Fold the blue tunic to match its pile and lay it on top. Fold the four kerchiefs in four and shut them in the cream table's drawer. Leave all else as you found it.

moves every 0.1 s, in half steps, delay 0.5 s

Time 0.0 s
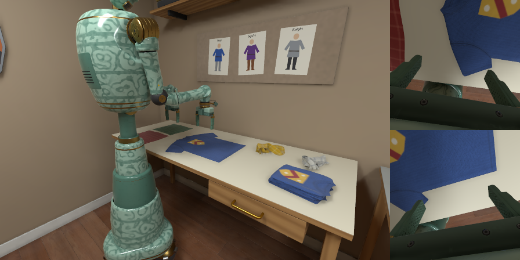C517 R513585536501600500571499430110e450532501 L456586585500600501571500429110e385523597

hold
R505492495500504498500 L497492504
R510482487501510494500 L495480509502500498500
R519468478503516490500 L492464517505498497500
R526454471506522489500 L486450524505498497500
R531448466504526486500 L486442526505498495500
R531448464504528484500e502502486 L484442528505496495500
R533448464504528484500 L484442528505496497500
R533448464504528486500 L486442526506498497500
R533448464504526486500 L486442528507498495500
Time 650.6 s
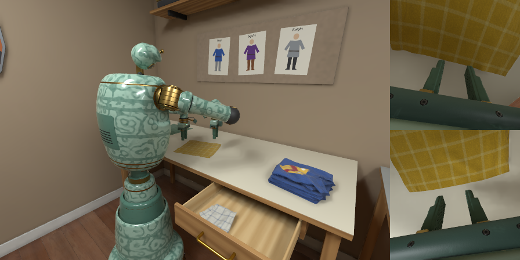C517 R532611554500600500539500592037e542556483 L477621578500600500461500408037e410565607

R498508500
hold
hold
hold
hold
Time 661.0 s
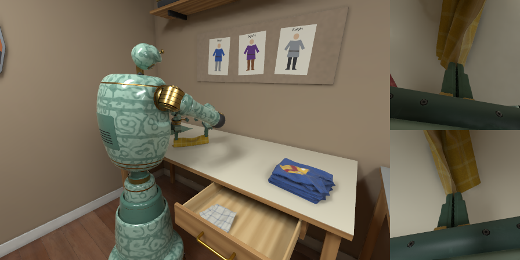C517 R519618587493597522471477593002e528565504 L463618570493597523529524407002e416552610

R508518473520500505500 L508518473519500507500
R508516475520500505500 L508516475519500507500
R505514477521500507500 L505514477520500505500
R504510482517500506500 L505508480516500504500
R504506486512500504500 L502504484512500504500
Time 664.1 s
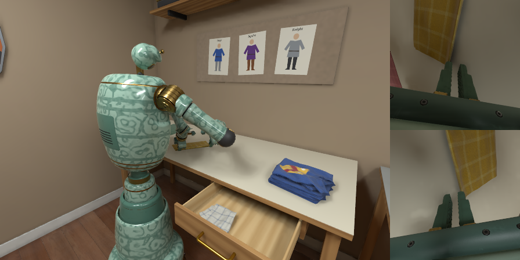C517 R525626564483581556478441578012e534577461 L470626548484581556522558422012e448553576

R492484497491522509503 L505482525486528496503e451518550
R494484497491522507500 L505482523486528498500e449518545
R494484497493522507503 L507480523484528498503
R492486497493522507500 L507482525486526498500
R490486497491522509503 L506484527486526498503
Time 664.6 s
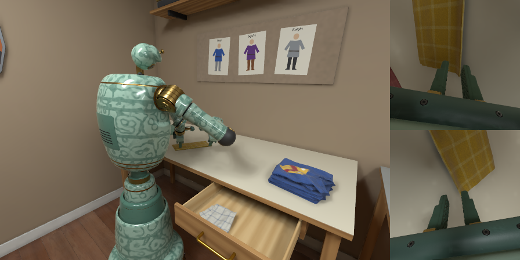C517 R523622564489584553499447584023e535575463 L471621555499588547502547412023e437554592

R486488498492522511500 L506486527486528498500
R484490500492522511503 L506490527488528500503
R480492499492524513500 L506494527490528503500
R476494499494524513503 L508496529490528503503
R476496499494524513500 L510498530489528505500
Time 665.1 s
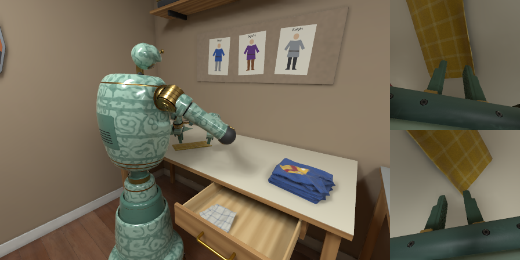C517 R522619563493587549519453586029e535575465 L473616561510593534481535408029e426557601

R476496499494524513503 L508498529487530504500
R476496499494524513500 L508498531488530502500
R474496500492524513503 L508498531490528503505
R476496501492522513500 L506496529489528505500
R476496499494522513500 L506496529489528505503
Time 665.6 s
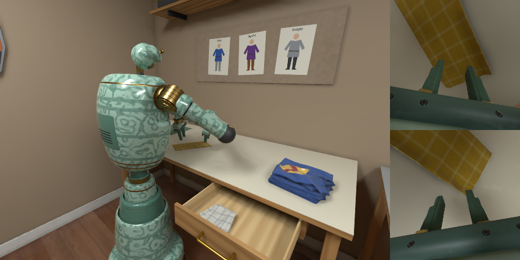C517 R517616563493589545543462582038e535574468 L475614569516597519457524413038e413560608

R476496499494524513500 L508498529490528503500
R474496500494524513505 L508500529490530503500
R474500500494524513500 L511502526488530502500
R471506502494526513500 L513506524488528502504
R469510504494526511500 L518514519488526500500
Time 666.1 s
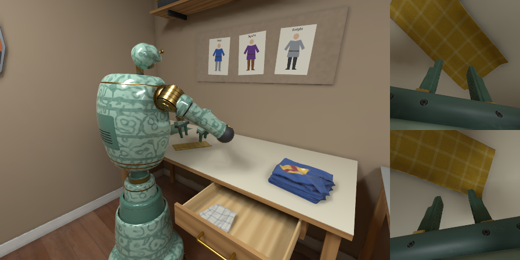C517 R510615563491591540567476570044e534575472 L477614578514599502432511428046e405561611

R469514506494528511500 L520518517488526496500
R467516505494528511500 L522520513489526494500
R469516506495526509503 L523520511488526496500
R475514505497522508500 L517518510490522497500
R481510503497516506500 L511512508492516497503
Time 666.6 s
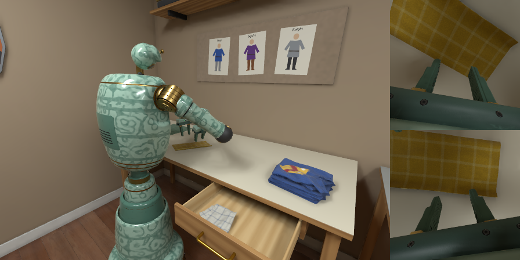C517 R503616563489592538584489553049e532577476 L481615586510599487415502448050e405562611

R488504500497508504500 L506506503
R496502499 L502502500
hold
hold
hold
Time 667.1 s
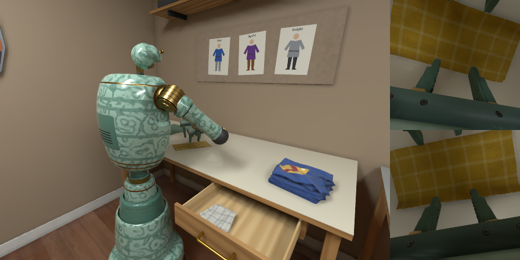C517 R495620565489593536595499531052e528581480 L486620589508596474405500469052e409566607

hold
R499516504 L500516500
R497532508e482520499 L500534498
R494538511502500500500 L500540498502500500500
R497534510 L500536498
R499520506 L498524498
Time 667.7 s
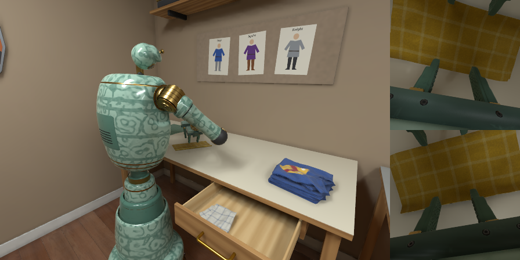C517 R494621565489593535596500530052e528581480 L487621589508596473404500470053e410566607

R498506502
hold
L500498500
hold
R500502498 L500502500
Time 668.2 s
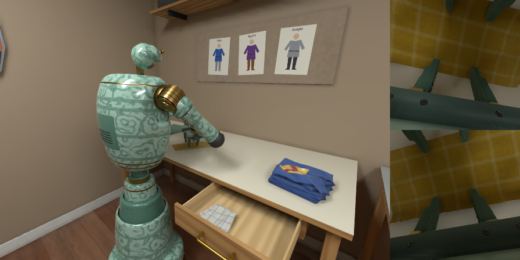C517 R494629568489593536596500529052e524586480 L487630589508596474404500470053e410570604

R500504498 L500504500
R500504500 L498506498
R498502500 L498506498
R498504500 L500506500
L500504500
R500504500 L500504500
R498504500 L500506500500500500497
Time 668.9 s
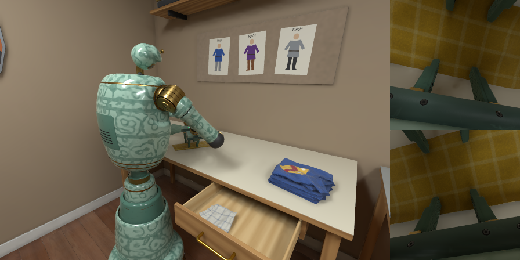C517 R494630567489593536596500529052e524586480 L487630589508596474404500470053e410571604

R498506500 L498508498
R500506500500500500492 L498506498500500500494
R500506498
hold
hold
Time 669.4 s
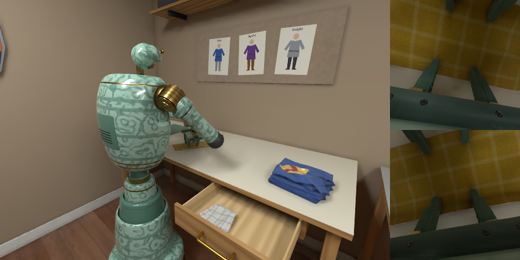C517 R494631568489593536596500529052e523586480 L487632589508596474404500470053e410571603

R500506500498500502493 L500506500500500500493
hold
R500506498500500500493 L498506500500500500493
hold
R500506498498500500493 L500506500500500500492
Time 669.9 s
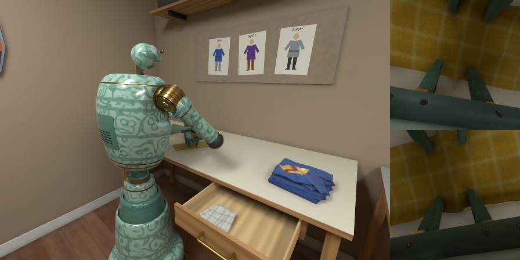C517 R493631568489592537596500530044e523586479 L487632589508596474404500470044e410571603

hold
R500506500498500502492 L500506500500500502493
hold
R500506500500500500494 L498504500500500500494
hold
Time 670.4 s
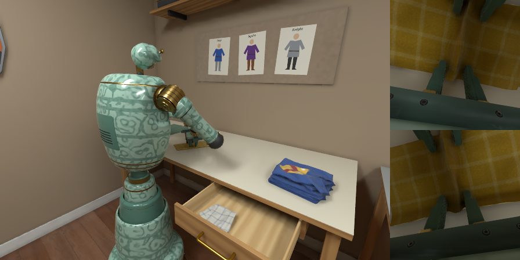C517 R493631567489592537596500530024e523586480 L487632589508596474404500470023e410571603

R498504498500500500494 L498506500500500500495
R500506498498500500494 L500506500502500500495
R500506498498500500495
R500506498500500500495
hold
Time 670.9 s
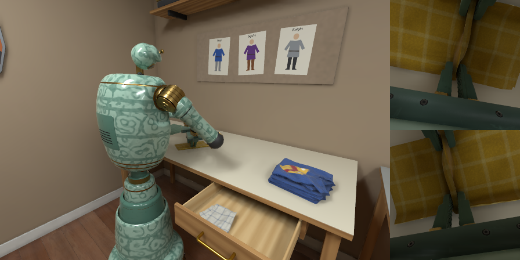C517 R494631568489592536596500530012e523586480 L487632589508596473404500470011e410571603

L498506502
hold
hold
hold
hold
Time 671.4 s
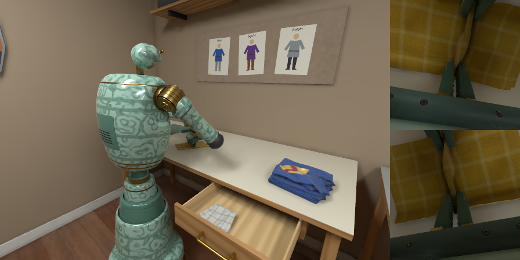C517 R494631568489592537595500530009e523586479 L487632589508596474404500470007e410571603

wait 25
R500508500
hold
R500506498
L498508502
hold
L498506502
hold
hold
hold
hold
hold
hold
hold
hold
R500508500
hold
R500506498
hold
hold
hold
hold
R500502498 L498502502
R500494498498502502500 L498496502
R500484500 L498486500500502500490
R500476500498500500500 L500476500
R500474498 L500472500500500502500
R498476498498500500500 L498472500
R500480500 L500478500
R500484500 L500486500
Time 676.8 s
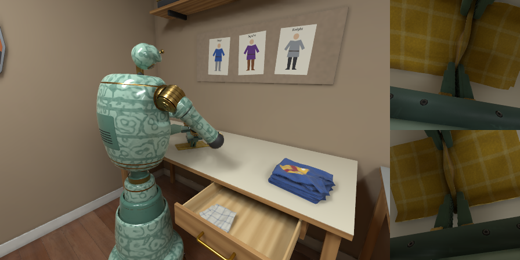C517 R494631568489593536596501529009e523586480 L487631589508596474404500471003e410571603

L500492500
hold
hold
hold
R498492500 L500492500
